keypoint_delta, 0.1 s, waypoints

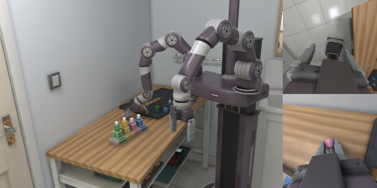R -143 700 1634, -70 70 15, 14 -6 99, 31. L 146 530 1006, 0 100 0, -58 0 82, 94. Base. Camera 742, -2 32 95, 100 5 0

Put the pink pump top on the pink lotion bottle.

R496482495507504485467478456 L500500500500500499500500499 B500500500
